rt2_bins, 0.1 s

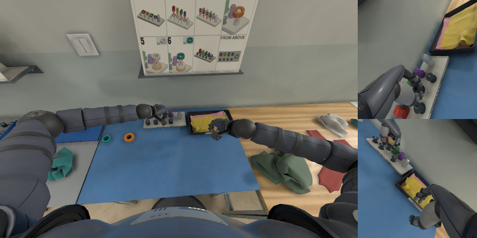R 453 -189 108, 0 0 -100, 96 28 0, 39, tips 15 20 125, 24 74 126, 6 74 126, -10 40 66, -21 39 59. L 589 101 71, 15 4 -99, -84 54 -10, 10, tips 14 -33 124, 23 -56 125, 7 -60 125, -10 -43 56, -22 -42 51. Base. Head 0 52. Camera 125 0 657, 62 0 -79, 0 -100 0

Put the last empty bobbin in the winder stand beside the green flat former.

0 128 128 128 128 128 128 150 128 128 128 128 128 128 128 128 128 128 128 128 128 128 128 128 128 126 129 128 129 255 128 128 128 128 128 128 128 128 128 128 128 128 128 128 128 128 128 128 128 128
